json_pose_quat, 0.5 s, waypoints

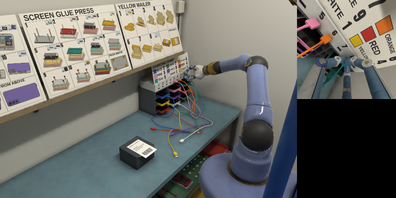R 660 -456 186, 90 -2 -44, 17 -90 40, 4, tips 0 -13 145, 1 1 138, -12 10 145. Base. Camera -130 816 759, 59 -67 -45, -75 -66 0
{"arm": {"position": [0.660, -0.456, 0.186], "rotation": [0.128, 0.829, 0.183, 0.513], "gripper": 0.004, "thumb": [0.000, -0.013, 0.145], "index": [0.001, 0.001, 0.138], "middle": [-0.012, 0.010, 0.145]}, "base": [0.000, 0.000, 0.000]}

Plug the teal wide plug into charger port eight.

{"arm": {"position": [0.670, -0.453, 0.186], "rotation": [0.126, 0.826, 0.184, 0.517], "gripper": 0.000, "thumb": [0.000, 0.003, 0.135], "index": [-0.003, -0.001, 0.136], "middle": [0.008, -0.008, 0.130]}}
